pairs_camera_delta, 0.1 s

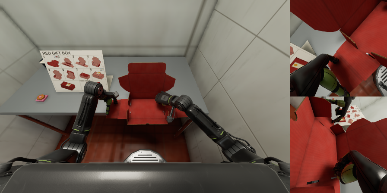R 105 41 679, 8 23 97, -86 -47 19, 0, tips 13 36 124, 23 46 124, 5 50 125, -10 43 56, -22 42 51. L -225 73 654, -7 84 55, -18 53 -83, 96, tips 15 12 123, 23 -105 125, 7 -103 126, -9 -41 66, -21 -39 60. Base. Head 0 54. Camera 1407, 0 -59 -80

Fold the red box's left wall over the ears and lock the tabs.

R: position x=-7 y=+1 z=+6 rotation rx=+2.0 ry=+3.4 rz=+5.5 thumb thumb_x=+5 thumb_y=+29 thumb_z=-13 index index_x=-4 index_y=-13 index_z=-7 middle middle_x=-1 middle_y=-17 middle_z=-10 ring ring_x=+0 ring_y=+0 ring_z=+0 little little_x=+0 little_y=+0 little_z=+0 | L: position x=-1 y=+5 z=+3 rotation rx=-1.6 ry=-0.2 rz=-0.1 thumb thumb_x=+0 thumb_y=+0 thumb_z=+0 index index_x=+0 index_y=-1 index_z=-1 middle middle_x=-1 middle_y=-8 middle_z=-1 little little_x=+0 little_y=+0 little_z=+0 | base forward=+0 left=+0 turn_left=+0.0
